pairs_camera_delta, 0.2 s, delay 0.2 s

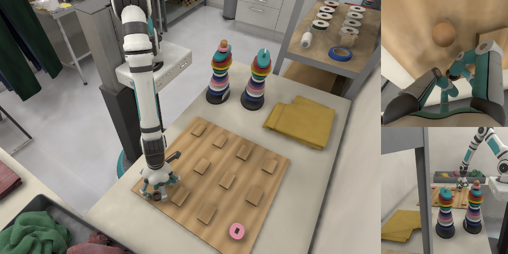R -122 234 883, -2 73 69, -21 67 -71, 66, tips 0 28 100, 26 -8 108, 28 38 147, -28 38 147, -26 -8 108. Base. Camera 842, 0 -65 -76

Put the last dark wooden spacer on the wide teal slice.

position x=+0 y=+0 z=+0 grip=-19 thumb thumb_x=+0 thumb_y=-1 thumb_z=+1 index index_x=-1 index_y=+0 index_z=+1 middle middle_x=-9 middle_y=-11 middle_z=+1 ring ring_x=+9 ring_y=-13 ring_z=+0 little little_x=+1 little_y=+1 little_z=+0 | base forward=+0 left=+0 turn_left=+0.0
